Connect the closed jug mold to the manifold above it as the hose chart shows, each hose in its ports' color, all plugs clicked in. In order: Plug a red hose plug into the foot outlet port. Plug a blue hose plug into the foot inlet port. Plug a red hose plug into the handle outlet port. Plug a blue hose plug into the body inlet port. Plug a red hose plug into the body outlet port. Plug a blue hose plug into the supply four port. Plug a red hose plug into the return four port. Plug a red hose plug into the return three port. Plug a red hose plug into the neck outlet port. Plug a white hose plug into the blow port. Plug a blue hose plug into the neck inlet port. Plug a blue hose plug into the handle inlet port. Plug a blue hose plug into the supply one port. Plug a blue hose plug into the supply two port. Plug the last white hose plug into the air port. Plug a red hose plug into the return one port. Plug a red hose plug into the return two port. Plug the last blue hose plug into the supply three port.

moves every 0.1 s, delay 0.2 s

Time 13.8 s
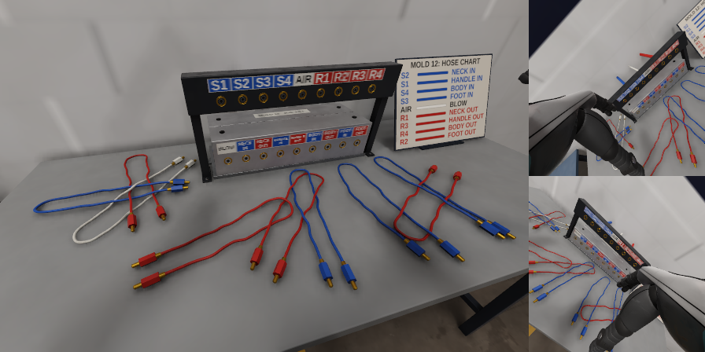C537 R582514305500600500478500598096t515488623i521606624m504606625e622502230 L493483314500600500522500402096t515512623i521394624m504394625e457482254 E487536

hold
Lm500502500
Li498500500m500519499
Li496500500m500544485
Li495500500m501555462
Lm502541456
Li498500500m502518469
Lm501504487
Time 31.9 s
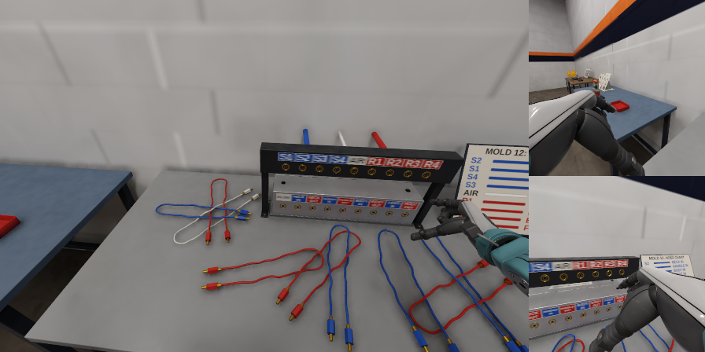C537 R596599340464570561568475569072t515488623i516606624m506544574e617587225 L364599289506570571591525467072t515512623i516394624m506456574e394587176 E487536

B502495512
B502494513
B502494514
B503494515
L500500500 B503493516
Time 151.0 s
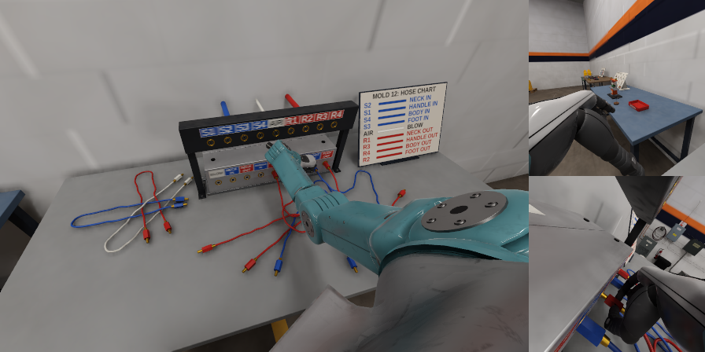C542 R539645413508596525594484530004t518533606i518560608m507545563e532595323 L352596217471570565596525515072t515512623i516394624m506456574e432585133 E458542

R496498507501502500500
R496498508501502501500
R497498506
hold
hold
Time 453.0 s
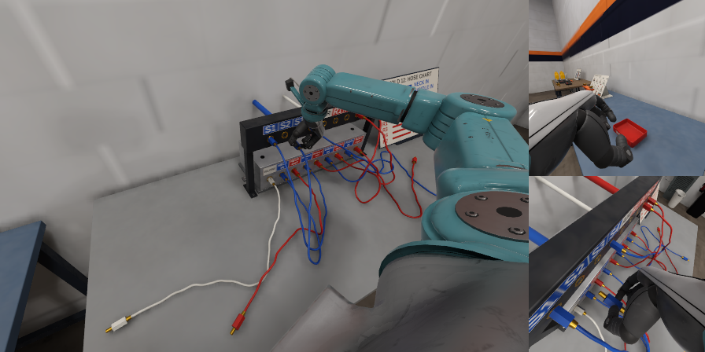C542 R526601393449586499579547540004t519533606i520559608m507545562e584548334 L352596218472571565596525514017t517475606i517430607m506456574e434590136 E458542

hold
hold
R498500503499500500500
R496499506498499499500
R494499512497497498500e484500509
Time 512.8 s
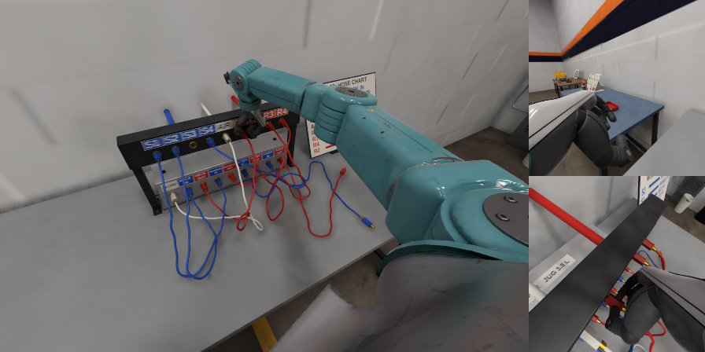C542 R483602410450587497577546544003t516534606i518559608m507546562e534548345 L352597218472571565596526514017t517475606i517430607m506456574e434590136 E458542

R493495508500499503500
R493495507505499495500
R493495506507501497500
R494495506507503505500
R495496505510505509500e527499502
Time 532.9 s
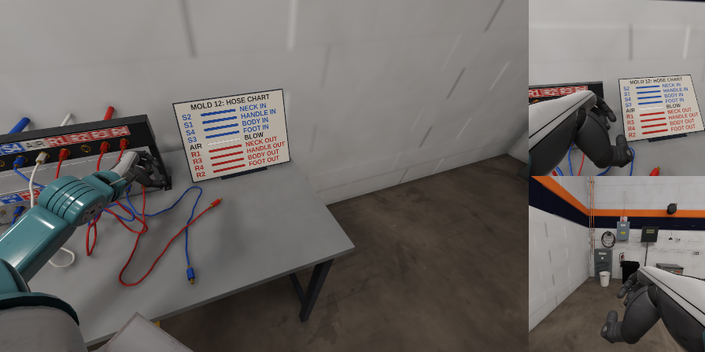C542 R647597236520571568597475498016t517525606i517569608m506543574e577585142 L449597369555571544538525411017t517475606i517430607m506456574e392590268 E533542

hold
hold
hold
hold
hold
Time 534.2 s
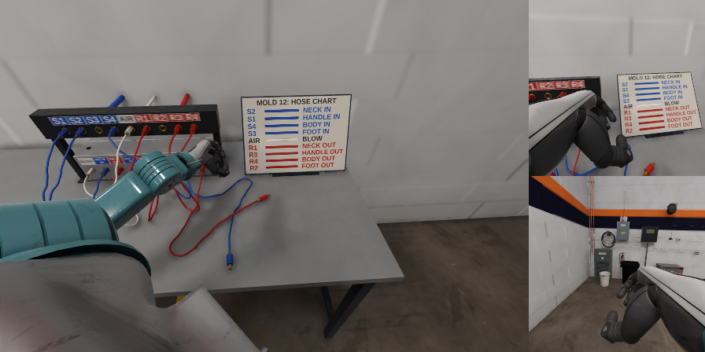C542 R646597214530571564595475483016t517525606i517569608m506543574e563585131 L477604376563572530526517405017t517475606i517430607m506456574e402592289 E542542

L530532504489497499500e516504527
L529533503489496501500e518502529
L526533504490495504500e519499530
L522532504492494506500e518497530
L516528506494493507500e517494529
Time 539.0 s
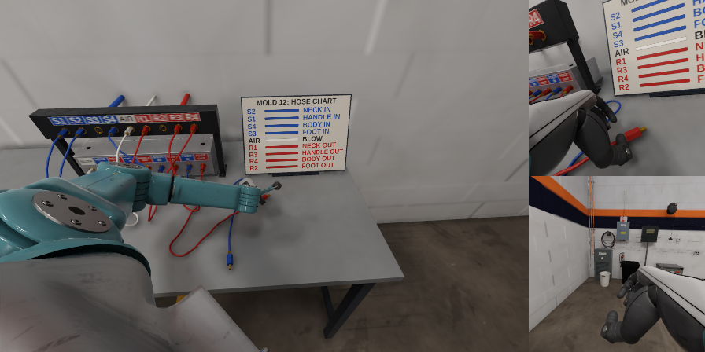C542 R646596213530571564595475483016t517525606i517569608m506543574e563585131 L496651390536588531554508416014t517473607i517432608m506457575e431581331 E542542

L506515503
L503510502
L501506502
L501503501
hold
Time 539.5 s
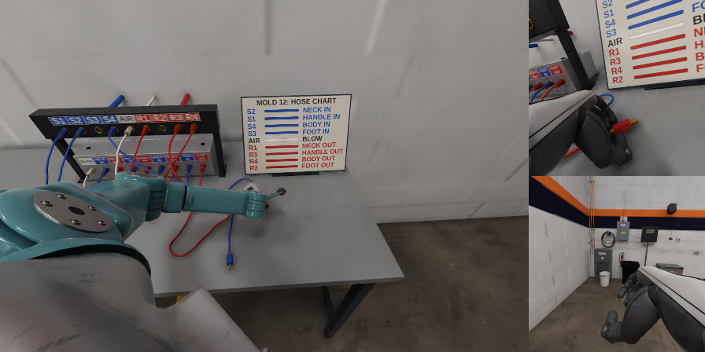C542 R646596213530571564595475483016t517525606i517569608m506543574e563585131 L499658391535588531554508416014t517473607i517432608m506457575e436585330 E542542

hold
Lt500495500i500505500
hold
Li500505500
Li501505500
Lt500504500i501505500
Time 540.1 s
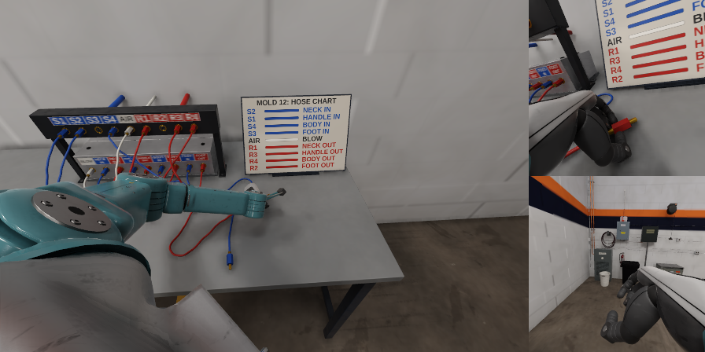C542 R646596214530571564595475483016t517525606i517569608m506543574e563585131 L499658392535588531554508416008t518469606i518437608m506457574e436585330 E542542

Lt500499499i501504498
Lt501488494i502512492m500500498
Lt503478489i504518487m500500497
L500501499t503477487i505519487m500500497
Lt503476486i505522486m500500497
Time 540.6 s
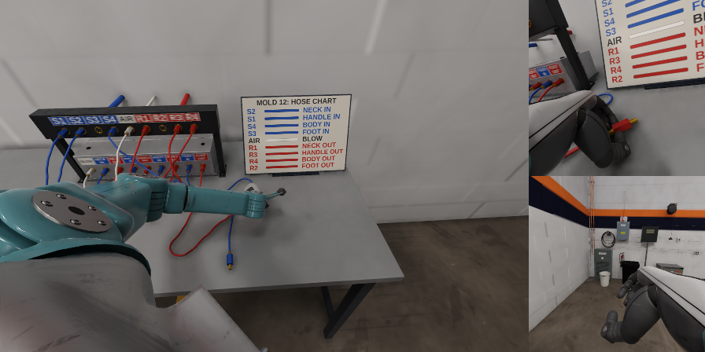C542 R646596214530571564595475483016t517525606i517569608m506543574e563585131 L499658392535588531554508416004t518468605i518441606m506456572e436585330 E542542

Lm500500497
Lm500500497
Lm500500497
L500501500
L500498500m500500497
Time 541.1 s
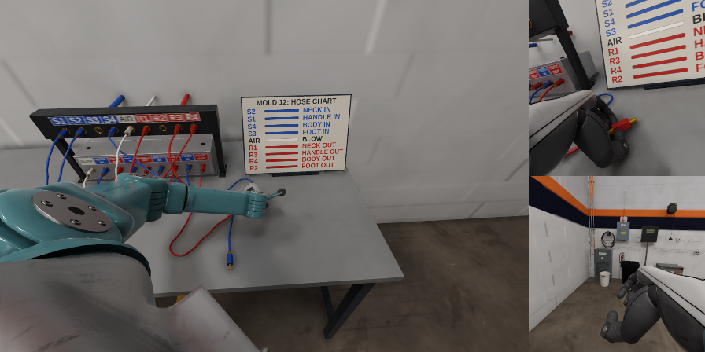C542 R646597214530571564595475483016t517525606i517569608m506543574e563585131 L499658392535588531554508416003t518466606i518440607m506456568e436585330 E542542

L500492500e497493504
L500483501t503480487i505522485m500500497
L500472501t502483490i504519488m500500497
L499463500t501487493i503515491
L499456500t500491495i502512493m500499498
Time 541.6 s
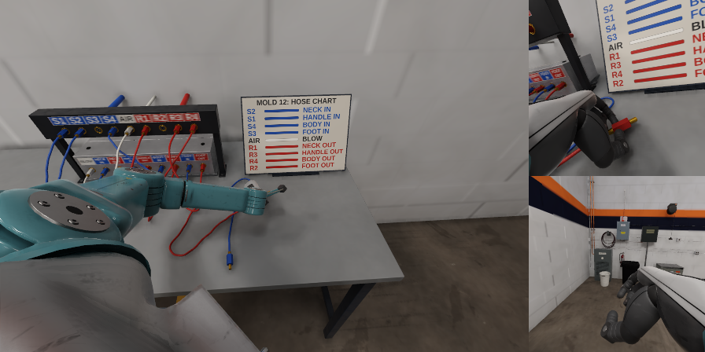C542 R646596213530571564595475483016t517525606i517569608m506543574e563585131 L499651391535588531554508416003t519466606i518440608m506456563e434581332 E542542

L499451500t500489493i502514491
L495450500499498500500t501486492i503516490m500499500e486475507
L488453500498496499500t502483490i504518488e485474506
L479459500497492499500t502481488i503520486e482475503
L469466500495489498500t502479487i505522485
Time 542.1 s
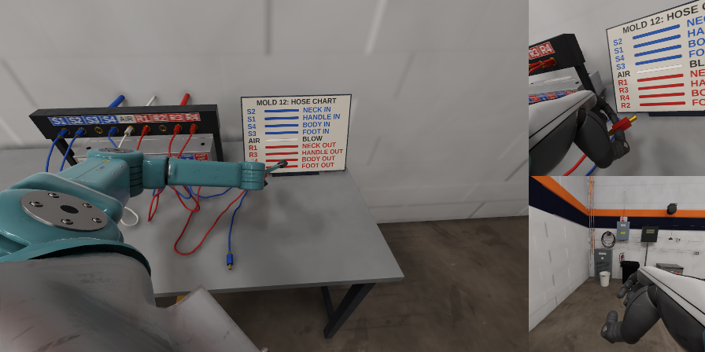C542 R646597213530571564595475483016t517525606i517569608m506543574e563585131 L496626391535588532557507418003t518466606i518440608m506455562e426570335 E542542

L461472500494487497500t502478486i505523484
L454477499494484497500
L450479499493482497500i505523483
L449480499493482497500
L448480499493482497500
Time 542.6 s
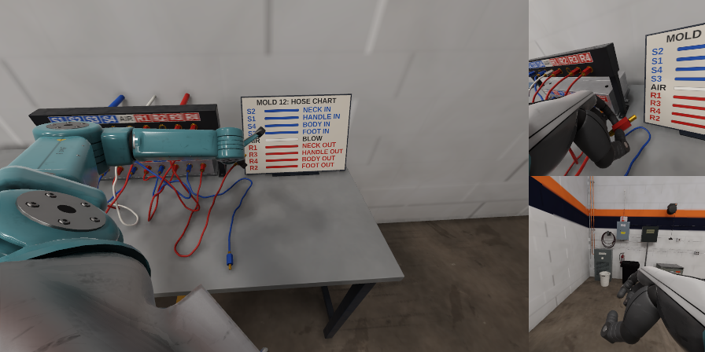C542 R646596213530571564595475483016t517525606i517569608m506543574e563585131 L475611391531590531576496435003t518466606i518441608m506455562e413555333 E542542

L448481498492482497500t502479487i505521484
L449480499492482497500t502479486i505522483
L449480499493482497500t502478485
L448480499493483498500
L448480499493483498500t502481488i505520485
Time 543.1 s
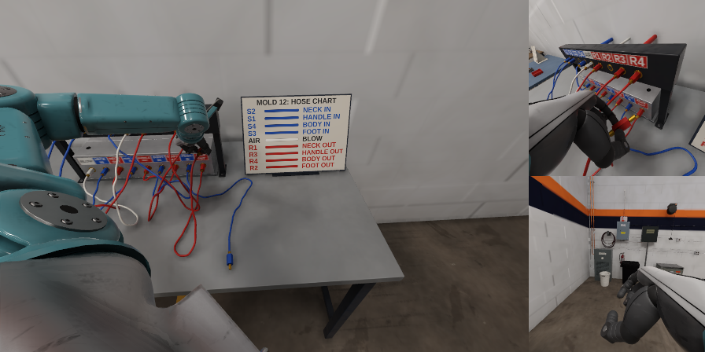C542 R646596213530571564595475483016t517525606i517569608m506543574e563585131 L447601391527592529592484465003t518466606i518441608m506455562e402537325 E542542

L450482501493483497500t501485491i504517488m500499499
L453485503493484497500t501489494i503513491m500499498
L460492508494486498500t500491495i502512492m500499499
L468499513496489499500m500500501
L477507518497492499500
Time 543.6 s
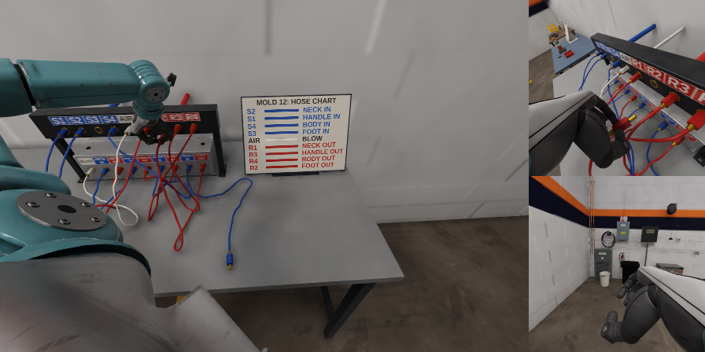C542 R646596213530571564595475483016t517525606i517569608m506543574e563585131 L420592393523594525597476498004t519467606i518440608m506454561e397528318 E542542

L485514522498495500500
L492517521499498500500t500490495i503513492
L496516518t500487493i503515490
L499511513
L500507509t500491495i501512492
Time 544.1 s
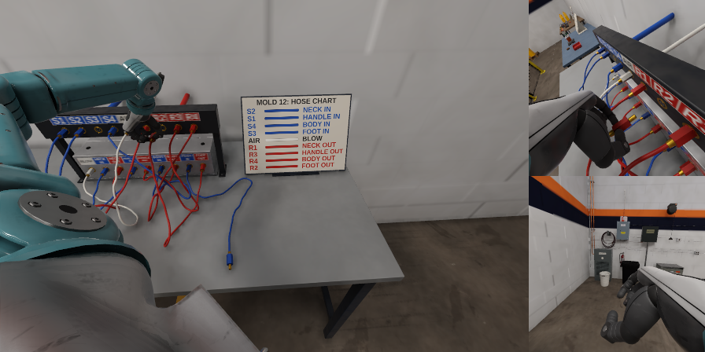C542 R646596213530571564595475483016t517525606i517569608m506543574e563585131 L414599402523595523597475505004t519467606i519440608m506454562e402537325 E542542

L500503505
hold
L500500500
hold
hold
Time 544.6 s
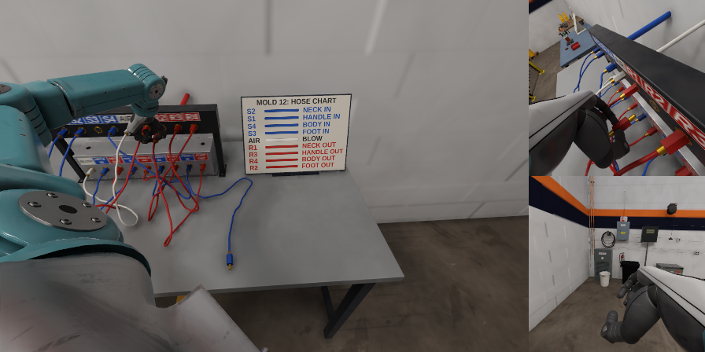C542 R646596213530571564595475483016t517525606i517569608m506543574e563585131 L414601405523595524597476505004t518467606i518441608m506454562e403540326 E542542

L500500503
L500499508499502500500
L500499513498504500500
L499499517498504500500
L500500516499503500500
L500500511499502501500t501489495i503513492
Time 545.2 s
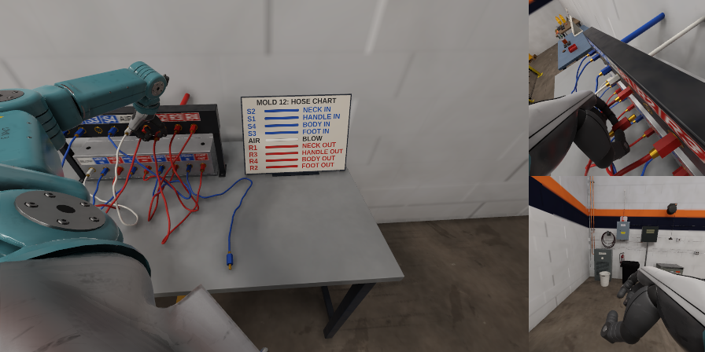C542 R646596213530571564595475483016t517525606i517569608m506543574e563585131 L414601410524595520597475501004t518467606i518441608m506454562e407545330 E542542

L500499506t500491495i502512493
L499500503500501500500
hold
hold
hold
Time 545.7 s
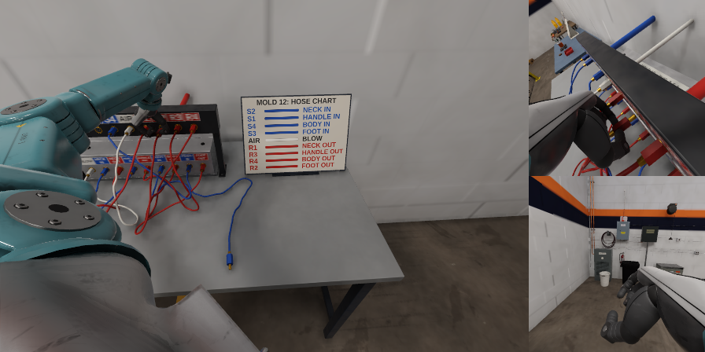C542 R646596213530571564595475483016t517525606i517569608m506543574e563585131 L414601413524595519597476499004t518467606i518441608m506454562e410548332 E542542

hold
hold
L500499501
L501498502
L501498503
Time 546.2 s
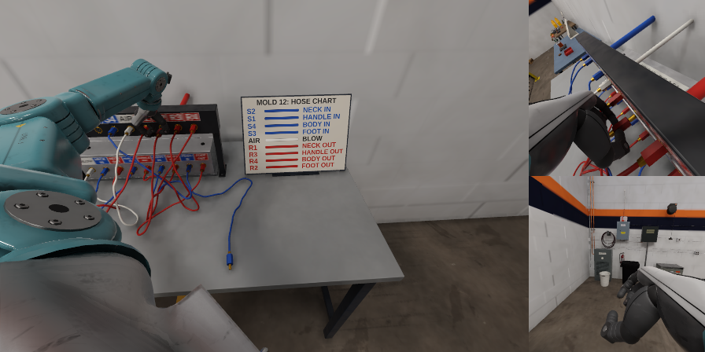C542 R646596213530571564595475483016t517525606i517569608m506543574e563585131 L414601413524595519597476499004t518467606i518441608m506454562e410548332 E542542

L500499503
L500499503
L500499503
L500500503t501488494i503514491
L500501503t502486492i504516489
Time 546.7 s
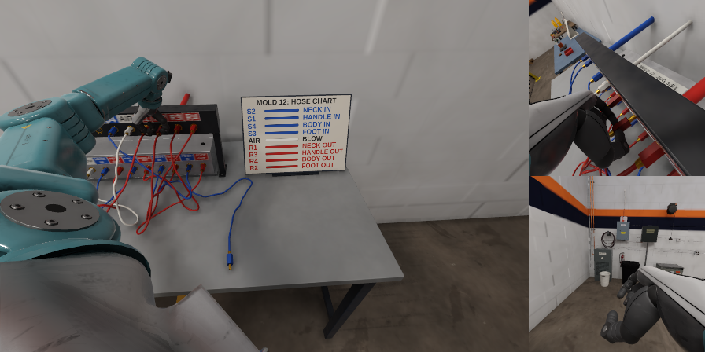C542 R646596214530571564595475483016t517525606i517569608m506543574e563585131 L414600414524595519597476499004t518467606i518440608m506454562e412549333 E542542

L500501504t502483491i504518487
L500500504500500500500t503481489i504520485
Lt504479487i505522483
Lt505478486i506523482
hold
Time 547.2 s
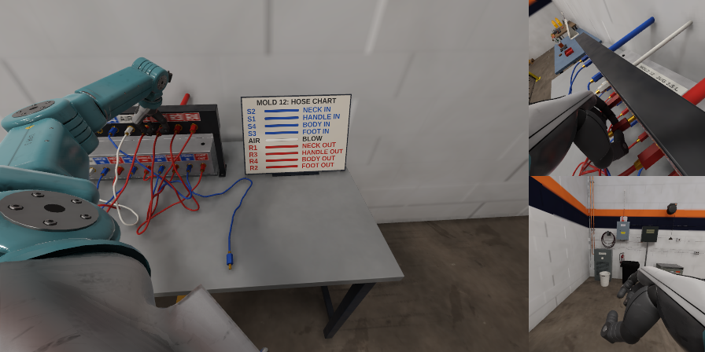C542 R646596214530571564595475483016t517525606i517569608m506543574e563585131 L413600415524595519597476499004t516467606i518440608m506454562e413549334 E542542

hold
L500500500
L501500497
L501499496
L501498496t502481488i504520485
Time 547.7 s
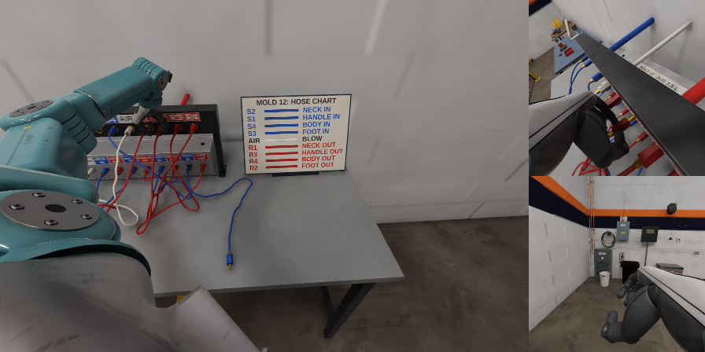C542 R646596213530571564595475483016t517525606i517569608m506543574e563585131 L414600414524595519597476499004t518467606i518441608m506454562e411549333 E542542

L500498498t502485491i504517488m500500499
L500499501t501489494i503513491m500500498
L500500503t501491495i502512492m500500499
L500500504m500500501
L500499503
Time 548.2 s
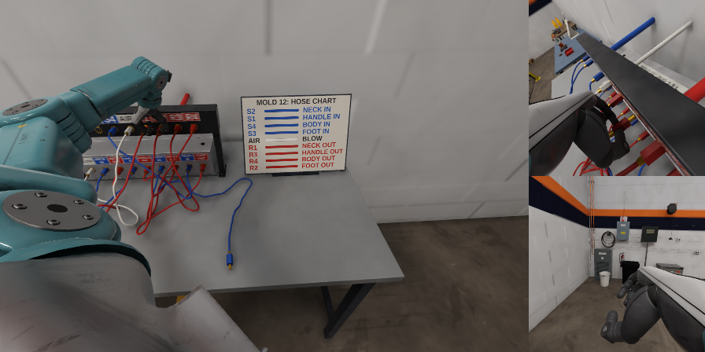C542 R646596213530571564595475483016t517525606i517569608m506543574e563585131 L414600414524595519597476499004t518467606i519441608m506454561e411548332 E542542

L500499502
L500500503t501488494i503514491
L500501503t502485492i504516489
L500501503t502483490i504518487
L500500504t503481488i505520485
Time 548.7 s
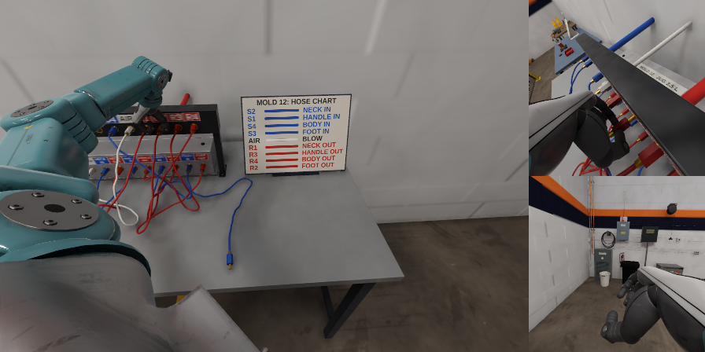C542 R646596214530571564595475483016t517525606i517569608m506543574e563585131 L414600415524595519597476499004t518467606i518441608m506454562e412549334 E542542

Lt503478487i505522484
Lt504477486i506523483
hold
Li506523482
hold
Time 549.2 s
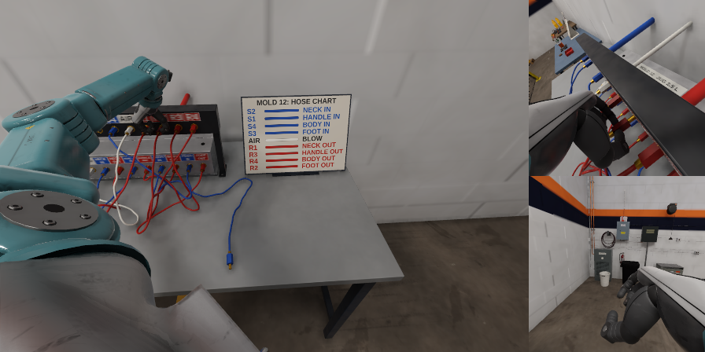C542 R646596214530571564595475483016t517525606i517569608m506543574e563585131 L414600415524595519597476499004t517467606i518441608m506454562e413549334 E542542

hold
L501500500
L501500497
L500502496
L499503496t503480488i505520485
L499503498t502484491i504516488m500500499
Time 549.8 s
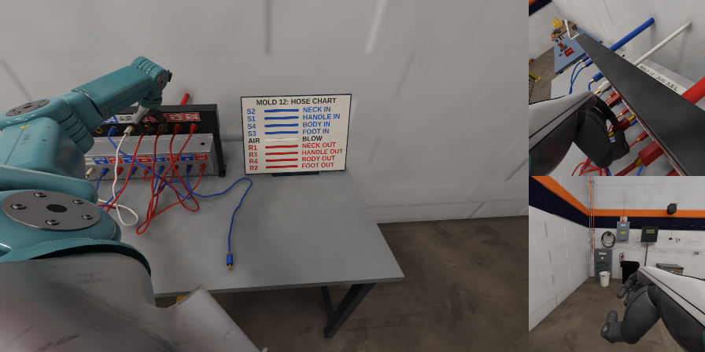C542 R646596213530571564595475483016t517525606i517569608m506543574e563585131 L414600413524595519597476499004t518467607i518441608m506454562e411548332 E542542

L499501501t502488494i503513491m500500498
L499500503t501490495i502511493m500500499
L500500503m500500501
L500499503
L500499503
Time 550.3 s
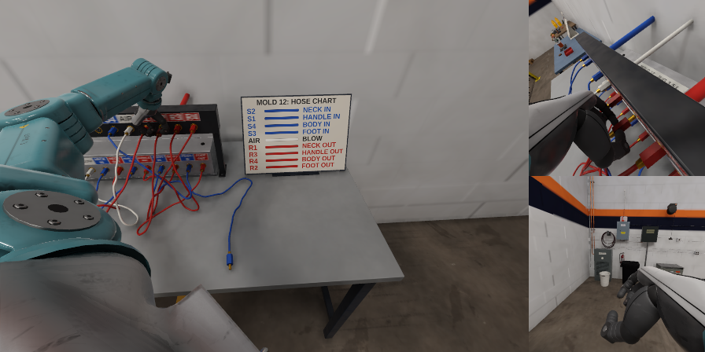C542 R646596213530571564595475483016t517525606i517569608m506543574e563585131 L413601414524595519597476499005t518467607i518441608m506454561e411549333 E542542

L500500502
L499502501
L499501501
L500500502
hold
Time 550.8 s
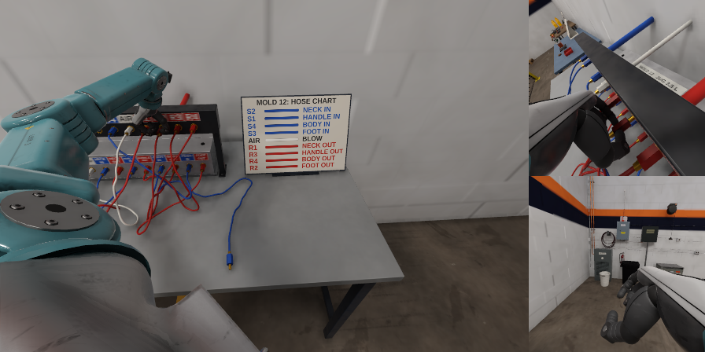C542 R646596213530571564595475483016t517525606i517569608m506543574e563585131 L413601415524595519597476499005t518467607i518441608m506454562e412550333 E542542

L500500501t502489494i503512492
Lt502486492i503514490
Lt502484491i504517489
Lt502481489i503519486
Lt502479487i503521484
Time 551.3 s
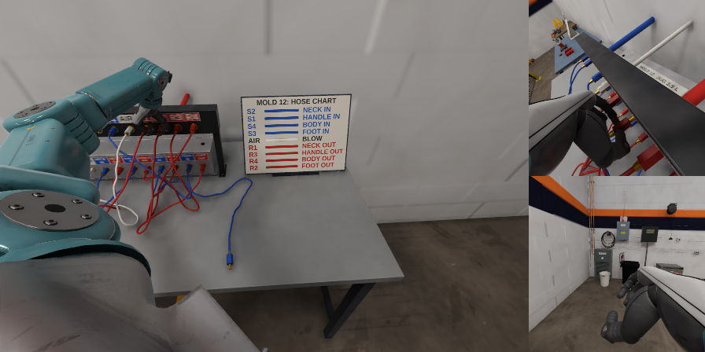C542 R646596214530571564595475483016t517525606i517569608m506543574e563585131 L413601415524595519597476499005t519467607i519441608m506454562e413550334 E542542

Lt503477485i505522483
hold
L500500502i505522483
L500500504501500500500t503477485
L500499506502499500500
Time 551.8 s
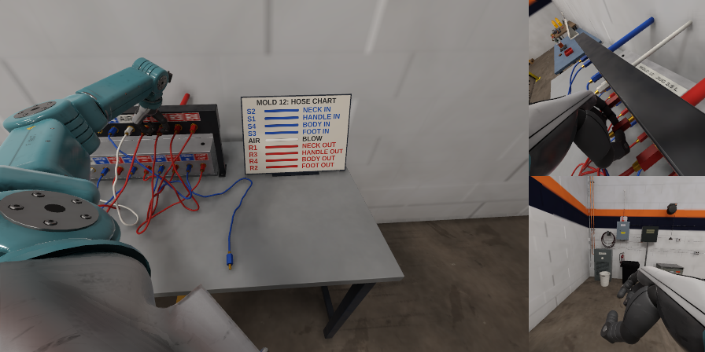C542 R646596213530571564595475483016t517525606i517569608m506543574e563585131 L413601415524595519597476499005t518467607i518441608m506454562e413550334 E542542

L501499508502499500500
L501499508502499500500
hold
hold
hold
